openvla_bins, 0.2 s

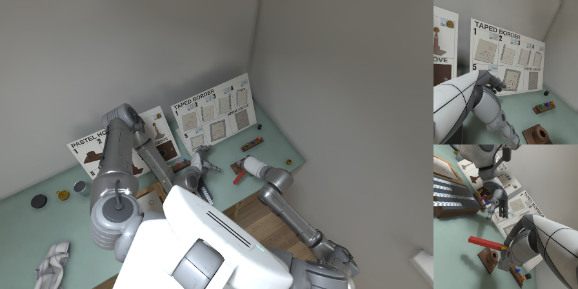R 133 111 1077, -4 18 98, -76 -64 9, 1, tips 18 38 122, 19 63 123, 7 49 68, -11 46 61. L -13 64 1130, 70 3 71, 41 81 -43, 104, tips 9 10 133, 25 -112 135, 6 -113 135, -11 -113 131. Base. Camera 1139, 0 -47 -88

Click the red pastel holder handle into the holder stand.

126 117 126 150 133 110 0 128 132 126 128 125 126 128 128 128 128 128 128 128 128 128 128 128 128 255 128 128 128 128 128 128 128 128 128 128 128 128 128 128 128
